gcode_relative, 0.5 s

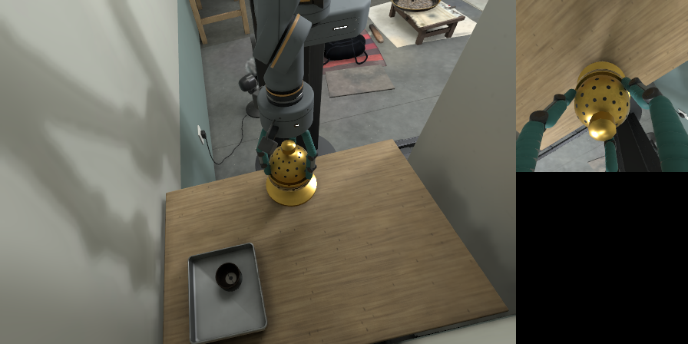R 479 -93 94, 0 0 -100, 20 -98 0, 94. Base. Camera 857 -139 597, -59 -5 -81, 11 98 -14

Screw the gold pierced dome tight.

G91 G1 X0.0 Y-0.1 Z-1.0 A0.0 B0.0 C2.0 S105.4
